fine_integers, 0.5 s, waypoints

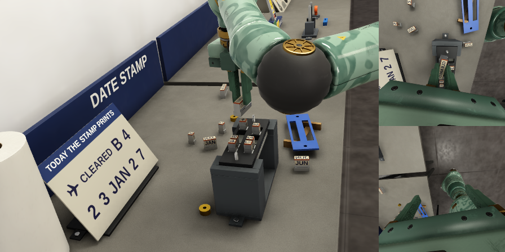R 387 -181 363, 0 -1 -100, -71 -71 1, 110. L 329 438 195, 0 -1 -100, -91 -40 0, 13. Base. Camera -256 892 535, 78 -42 -47, -54 -83 -14
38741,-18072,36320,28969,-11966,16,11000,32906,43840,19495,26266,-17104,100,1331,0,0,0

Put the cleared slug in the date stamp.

38765,-18109,36312,28966,-11965,22,11000,30582,47197,18300,27951,-14168,-57,723,14,0,-2
